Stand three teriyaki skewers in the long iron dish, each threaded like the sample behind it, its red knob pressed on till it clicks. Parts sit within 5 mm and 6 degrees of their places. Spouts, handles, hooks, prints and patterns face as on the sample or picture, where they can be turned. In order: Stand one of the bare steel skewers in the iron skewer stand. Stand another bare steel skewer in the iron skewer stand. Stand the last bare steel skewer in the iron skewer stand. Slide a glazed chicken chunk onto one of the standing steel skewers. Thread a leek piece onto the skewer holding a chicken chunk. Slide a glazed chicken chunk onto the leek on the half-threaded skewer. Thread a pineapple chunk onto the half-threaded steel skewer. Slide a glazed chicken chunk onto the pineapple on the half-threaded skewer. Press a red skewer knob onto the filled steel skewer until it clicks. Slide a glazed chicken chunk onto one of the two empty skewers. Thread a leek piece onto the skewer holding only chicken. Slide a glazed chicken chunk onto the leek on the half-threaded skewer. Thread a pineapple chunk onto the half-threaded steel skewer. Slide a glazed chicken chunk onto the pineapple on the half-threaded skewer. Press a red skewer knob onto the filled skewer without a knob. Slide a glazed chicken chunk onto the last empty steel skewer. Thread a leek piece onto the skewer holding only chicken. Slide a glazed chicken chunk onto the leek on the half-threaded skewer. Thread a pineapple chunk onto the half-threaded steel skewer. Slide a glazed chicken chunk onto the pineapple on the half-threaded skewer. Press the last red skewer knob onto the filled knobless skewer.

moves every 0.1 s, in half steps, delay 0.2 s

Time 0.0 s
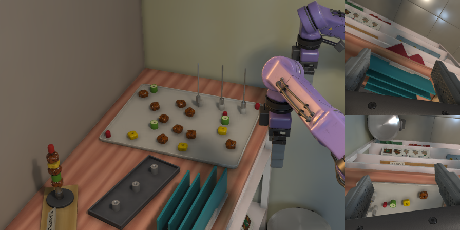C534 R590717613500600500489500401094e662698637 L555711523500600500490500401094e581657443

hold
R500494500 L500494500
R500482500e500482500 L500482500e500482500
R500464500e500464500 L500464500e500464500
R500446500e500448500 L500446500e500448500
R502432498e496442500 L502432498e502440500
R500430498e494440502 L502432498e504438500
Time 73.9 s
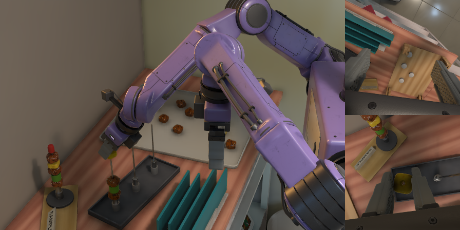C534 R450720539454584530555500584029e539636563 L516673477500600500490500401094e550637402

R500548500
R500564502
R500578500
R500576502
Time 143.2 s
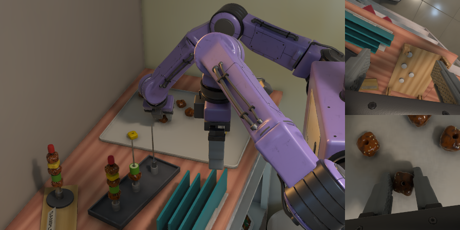C534 R483766647511584553598499481034e531659600 L516673477500600500490500401094e550637402

R493436474500484500500e522442493
R486418445500472500500e531422481
R479412413500460500500e533412465
R474412389500454500500e534414455
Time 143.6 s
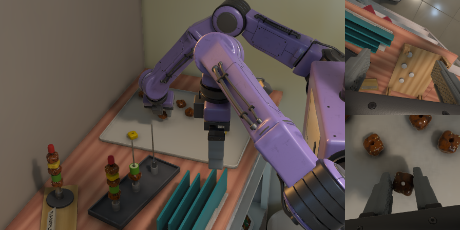C534 R482760645508584554599500485033e533655600 L516673477500600500490500401094e550637402

R473418375500450500500e534420449
R471424369500448500500e534430449
R471428367500448500500e536438453
R469430365500448500500e536446457
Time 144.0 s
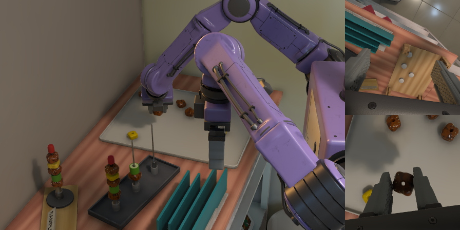C534 R478746628494584554599500510033e538641594 L516673477500600500490500401094e550637402

R469432363500448500500e533452463
R469432361500448500500e531460467
R470434359500448500500e529466471
R468434359500448500500e527472475
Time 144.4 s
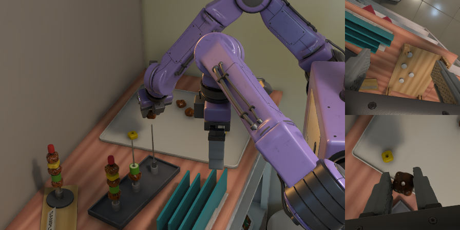C534 R473734604477584550591500541033e545630585 L516673477500600500490500401094e550637402

R468438359500448500500e521478479
R468440359500448500500
R470446359500450500500
R471456363498452500500
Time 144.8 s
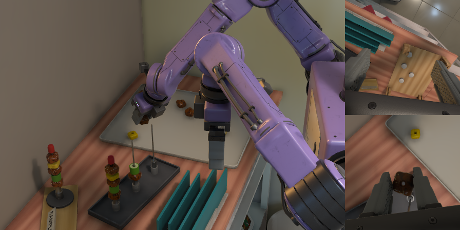C534 R467724582465584542576500565033e549626581 L516673477500600500490500401094e550637402

R475474381498460500500
R480490407498468500500
R486498441498480500500
R493502470
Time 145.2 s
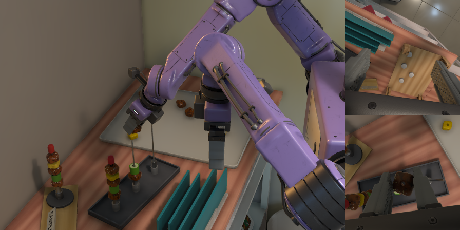C534 R464719564457584533560500580033e549626578 L516673477500600500490500401094e550637402

R498500490500496500500
hold
hold
hold
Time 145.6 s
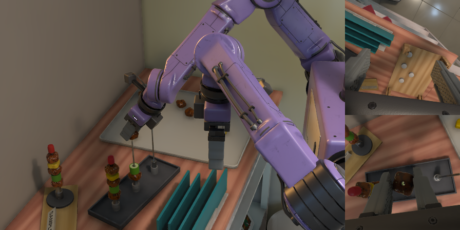C534 R462719558455584530555500584033e548626577 L516673477500600500490500401094e550637402

R500508500
R498518500
R500526500
R500534500
R500550500e480518491
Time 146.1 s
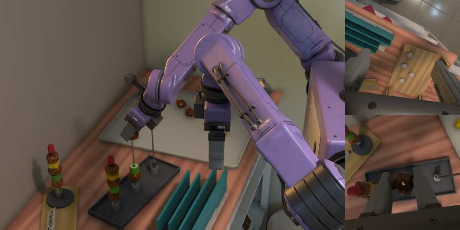C534 R463720558455584530555500584033e548627576 L516673477500600500490500401094e550637402

R500568500e470526487
R500588502
R500604502
R500600502
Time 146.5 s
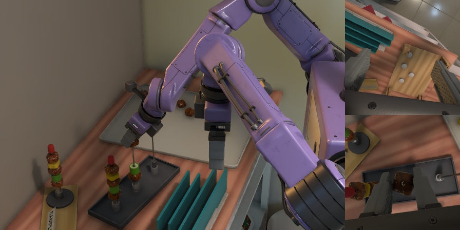C534 R462726558454584530555500584033e545629575 L517673477500600500490500401094e550637402

R500584500
R500554500
hold
hold
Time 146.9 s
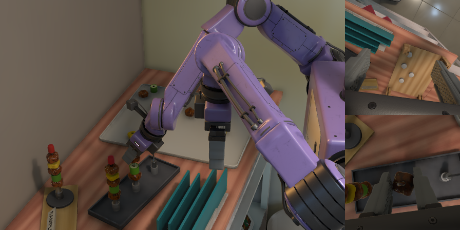C534 R462740558455584530555500584033e539635570 L516673477500600500490500401094e550637402

hold
hold
hold
R500506502500500500519
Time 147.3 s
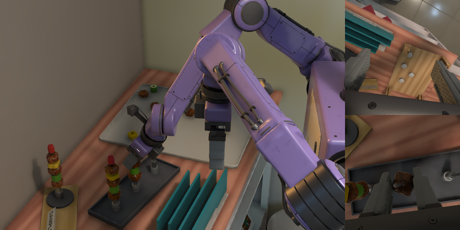C534 R462743558454584530555500584033e538636569 L517673477500600500490500401094e550637402

hold
hold
hold
R502488498
